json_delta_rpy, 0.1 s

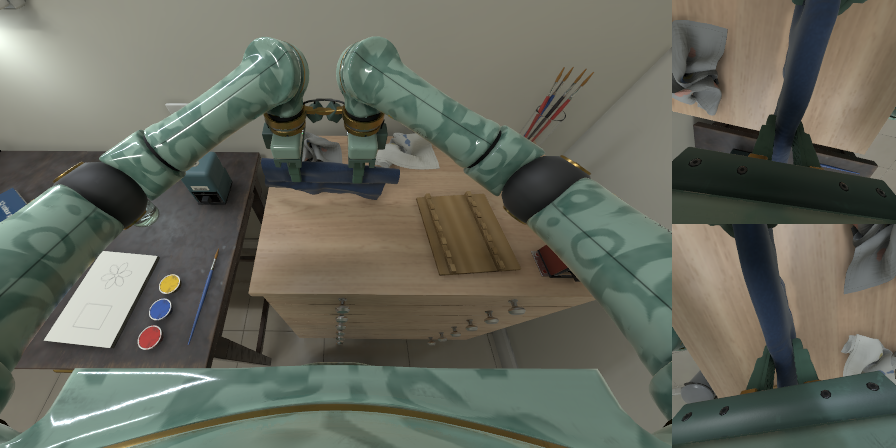R 521 -45 942, 4 0 -100, 100 0 4, 24. L 524 84 943, 5 0 -100, -100 1 -5, 21. Base. Head 0 58. Camera 143 0 1338, 53 0 -85, 0 -100 0

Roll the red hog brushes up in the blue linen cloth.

{"right": {"position": {"x": -7.5, "y": 0.4, "z": -0.8}, "rotation": {"roll": 0.0, "pitch": -3.6, "yaw": 0.2}, "grip": 0.19}, "left": {"position": {"x": -7.2, "y": 0.0, "z": -1.2}, "rotation": {"roll": 0.0, "pitch": -3.8, "yaw": 0.0}, "grip": 0.17}}
